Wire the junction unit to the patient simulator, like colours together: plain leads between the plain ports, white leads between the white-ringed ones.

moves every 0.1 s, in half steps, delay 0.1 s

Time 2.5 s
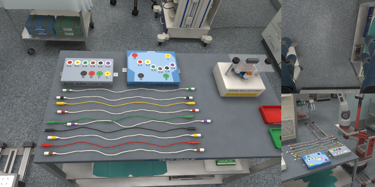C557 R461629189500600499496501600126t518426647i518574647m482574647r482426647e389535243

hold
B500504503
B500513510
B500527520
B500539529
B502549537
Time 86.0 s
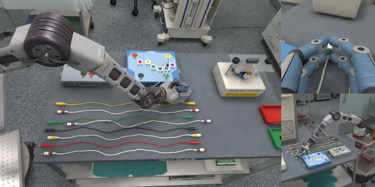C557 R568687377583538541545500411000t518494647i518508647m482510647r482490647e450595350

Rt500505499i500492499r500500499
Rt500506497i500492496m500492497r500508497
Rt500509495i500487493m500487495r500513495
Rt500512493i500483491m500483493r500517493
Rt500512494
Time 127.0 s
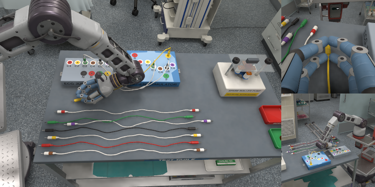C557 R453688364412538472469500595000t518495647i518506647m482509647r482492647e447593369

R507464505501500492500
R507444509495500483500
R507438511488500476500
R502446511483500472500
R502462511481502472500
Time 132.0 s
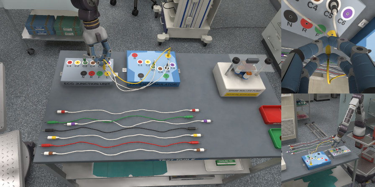C557 R473665398519593470585500553000t518495647i518506647m482508647r482492647e400545378

R500510500
R500510500
R500510500
R500510500
R500510500
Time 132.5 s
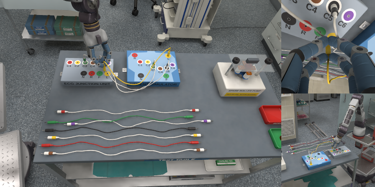C557 R473668398519593470585500553000t518495647i518506647m482508647r482492647e401546379

R500508500
R500508500
R500510500
R502510501
R504506501
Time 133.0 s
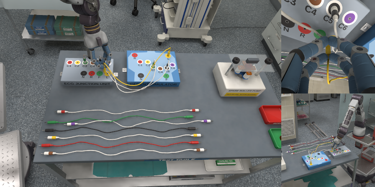C557 R473671398519593470585500553000t518495647i518506647m482508647r482492647e402547379

R508502503
R507500505
R507500505
R509500505
R509500505
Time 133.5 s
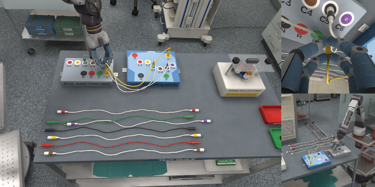C557 R475671399519593470585500553000t518495647i518506647m482508647r482492647e404548380

hold
hold
R500502500
R500504500
R500504500
R500504500
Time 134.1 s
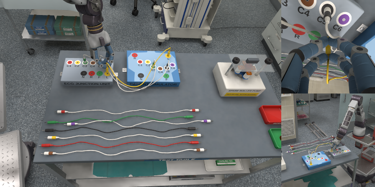C557 R476671399519593470585500553000t518495647i518506647m482508647r482492647e404549381

R500504500
R500506500
R500506500
R500506500m500484493
R500506500
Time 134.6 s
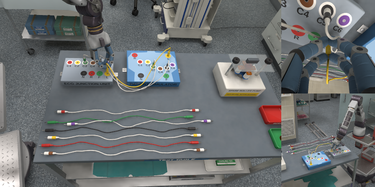C557 R476672399519593470585500553000t518495647i518506647m482508647r482492647e405549381

R501508498
hold
hold
R500500500
hold
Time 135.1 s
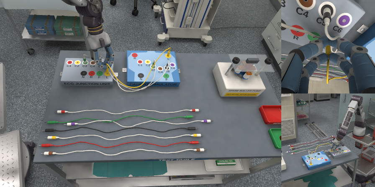C557 R476673399519593470585499553000t518495647i518506647m482508647r482492647e405549381

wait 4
R500504500
R500506500
R500510500
R498514499
R498516499r500515493
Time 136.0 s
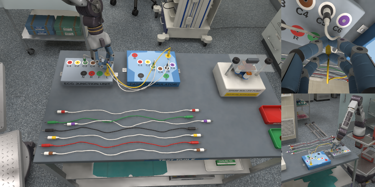C557 R476673399519593470585499553000t518495647i518506647m482509647r482492647e405550381

R500514500
R500516500
R499520497
R499522497
R501524498r500515494
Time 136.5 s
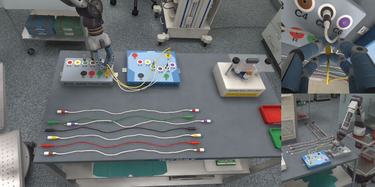C557 R476674399520593469585499553000t518495647i518506647m482509647r482492646e406550382

R501526498
R501522498m500485494r500515495
R501524498t500508497i500488495m500487495r500513496
R501524498t500506497i500490496m500490496r500511497
R502502501500500500500
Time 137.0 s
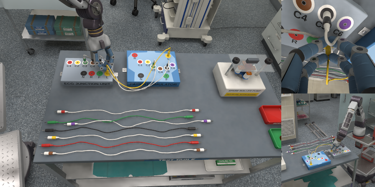C557 R476676399520593469585499553000t518495647i518506647m482508647r482492646e407551383

R500502500501500503500
R501504498t500507497i500489495m500489496r500512496
Rr500512495
hold
Rt500508496i500488494m500487494r500514494
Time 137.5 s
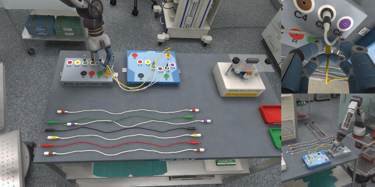C557 R476675399519593469585500553000t518495647i518506647m482508647r482491647e406551382

R500500500500500500500t500509496i500486494m500486494r500515494
Rt500510495i500485493m500485493r500516493
hold
hold
hold
R500500500
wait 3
Rt500509496i500486494m500486494r500515494
Rt500503497i500494496m500493496r500508496
Rt500495500i500504499m500502499r500498499
Rt500491500i500508500m500506500r500494500
Rm500506500r500494500
Ri500506501m500505500r500495500
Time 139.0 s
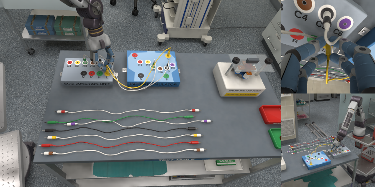C557 R476675399519593469585500553006t518489646i518511646m482512646r482488647e406551382

Rm500502500r500498500
hold
R497490503503498499500
R488464510506496496500
R478440513503490497500
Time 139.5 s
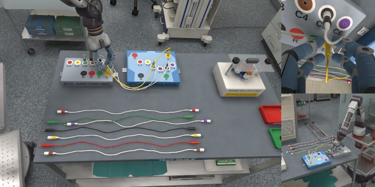C557 R475673400520593470584499554013t518486646i518515647m482515647r482485647e406550382

R469428508498480506500
R465428496493474514500
R463440478490472520500
R465458463490474526500
R466474453489478530500
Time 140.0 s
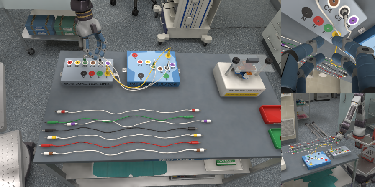C557 R466656398517594470571509570013t518486646i518515647m482515647r482485647e393541375

R468484448490482533500
R469490446492484533500
R473494447496484535500
R475498448498484535500
R477500447499486536500
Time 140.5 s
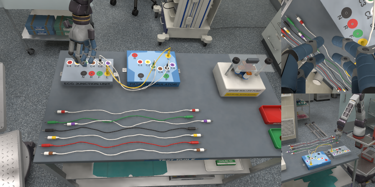C557 R457652384494593465551533579013t518486646i518515647m482515647r482485647e392539370

R476502449502488535500
R478502449504490536500
R478502449508490537500
R482506451510492536500
R481506453513494535500
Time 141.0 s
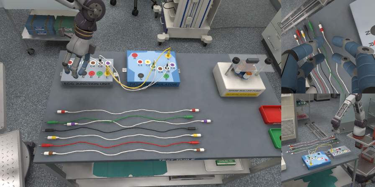C557 R450653369466588466529543585013t518486646i518515647m482515647r482485647e399541365

R483510455515496535500
R484514458517496534500
R487518461518496532500
R488520464518498532500
R488526468520498531500
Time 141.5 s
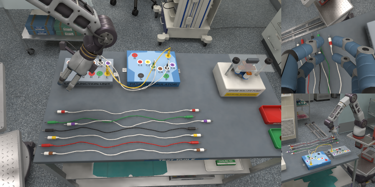C557 R445656358441577477512536592013t518486646i518515647m482515647r482485647e409546359

R490528471523498530500
R493530474523498530500
R496534477524500528500
R495536479524500528500
R494538481526500527500
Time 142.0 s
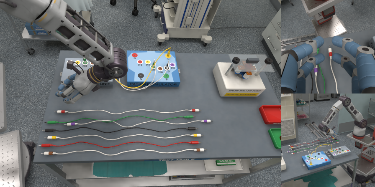C557 R442664350421561491503517598013t518486646i518515647m482515647r482485647e424557353

R493546485526502527500
R491564484522504527500
R492574488514504525500
R492566493506502517500
R494546498503500510500
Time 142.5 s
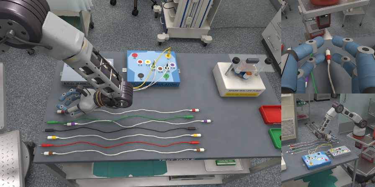C557 R440679347408540503503499600013t518486646i518515647m482515647r482485647e440576346

R498522499500500504500
hold
hold
R497500501
R495504502498500499500
R493506502
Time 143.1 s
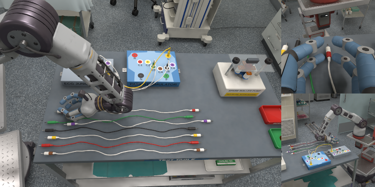C557 R439684347407537504503499600013t518486646i518515647m482515647r482485647e444582346

R493506502499500497500
R496508500
R499510502
R500512500
R500510500
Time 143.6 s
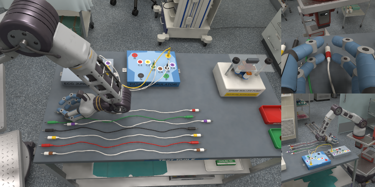C557 R438686347408538503503500600013t518486646i518515647m482515647r482485647e444582346

R500510500
R500512500
R500512500
R500500500
hold
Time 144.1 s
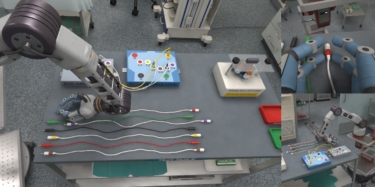C557 R438688347407538503503500600013t518486646i518515647m482515646r482485647e445584346

hold
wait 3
Rt500502500i500498500m500498500r500502500
Rt500505500i500494500m500495500r500505500
hold
Rt500505500i500494500m500495500r500506500
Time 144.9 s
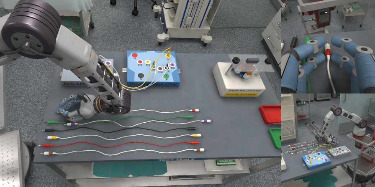C557 R438688347408538503503500600007t518489647i518512647m482512647r482487647e445584346

R500502500t500505500i500494500m500495500r500506500
Rt500505500i500495500m500495500r500506500
Rt500501499i500496498m500496498r500505498
Rt500504497i500492495m500491495r500510495
Rt500501498i500496497m500495497r500506496
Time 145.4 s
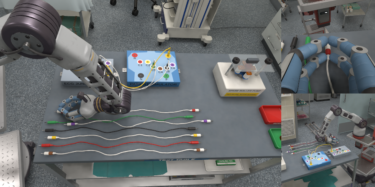C557 R438688347408538503503500600000t518493647i518506647m482509647r482490648e445584346

Rt500505498i500493497m500492497r500510496
Rt500508497i500488495m500487495r500515494
Rt500510496i500486494m500485494r500516493
Rr500516493
R502498501
